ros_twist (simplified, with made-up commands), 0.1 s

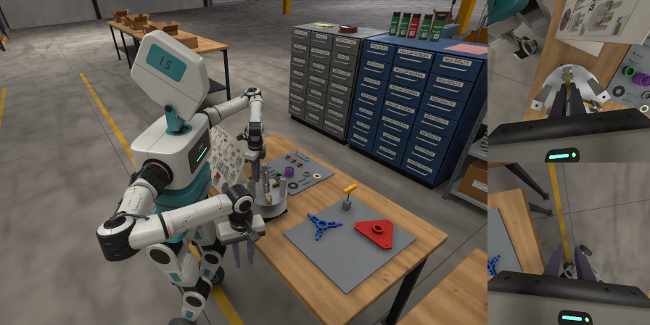R 399 -328 1028, 0 0 -100, -86 -50 0, 30. L 321 187 964, 0 0 -100, 21 98 -1, 11. Base. Camera 579 -878 1789, -24 80 -56, 97 25 -5

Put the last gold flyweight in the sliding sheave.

right_twist: {linear: {x: 0.000, y: 0.000, z: 0.000}, angular: {x: 0.00, y: 0.00, z: 0.00}}
right_gripper: {position: 0.030}
left_twist: {linear: {x: 0.000, y: 0.000, z: -0.046}, angular: {x: 0.08, y: 0.01, z: 0.00}}
left_gripper: {position: 0.000}
cmd_vel: {linear: {x: 0.000, y: 0.000}, angular: {z: 0.00}}
